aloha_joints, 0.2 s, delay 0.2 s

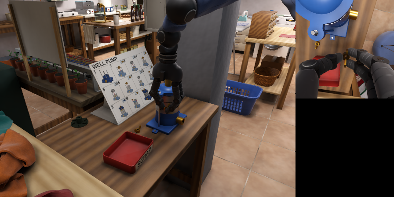R joints 17 127 -22 123 -68 28 -21, 434 -660 159, 0 0 -100, -73 68 0, 7, tips 0 -16 176, 15 15 178, -15 12 178. Torso joints 464. Base. Camera 682 -1 554, -23 -86 -46, -97 26 -1
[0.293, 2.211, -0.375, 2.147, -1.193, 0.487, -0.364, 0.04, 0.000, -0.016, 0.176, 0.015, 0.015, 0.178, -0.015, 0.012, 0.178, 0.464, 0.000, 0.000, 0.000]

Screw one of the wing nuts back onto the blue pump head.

[0.295, 2.294, -0.392, 2.058, -1.195, 0.589, -0.774, 0.00, 0.000, -0.008, 0.174, 0.015, 0.008, 0.176, -0.015, 0.007, 0.176, 0.464, 0.000, 0.000, 0.000]
